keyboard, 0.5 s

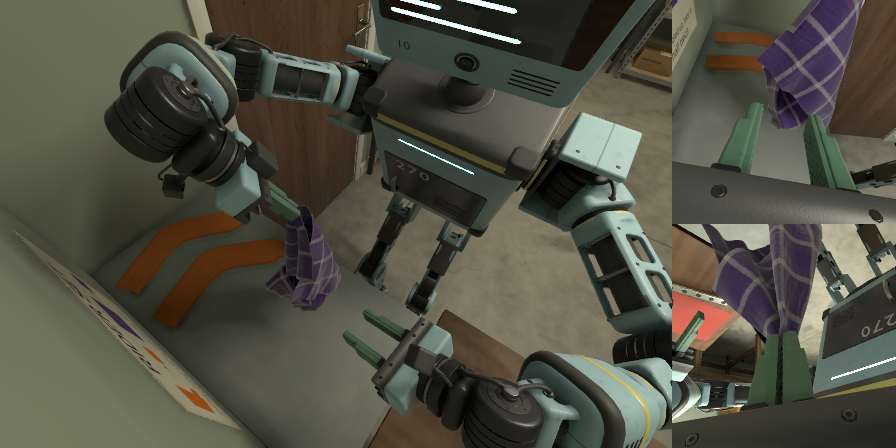R -62 377 300, 55 83 9, -27 6 96, 2. L 48 494 163, -66 41 63, 69 -1 73, 36. Base. Camera 1617, 2 81 59, 100 -2 0

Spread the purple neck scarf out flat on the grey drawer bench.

R> a4 r27 w4 i3 e9 l1 x2 L> a13 r5 w4 e1
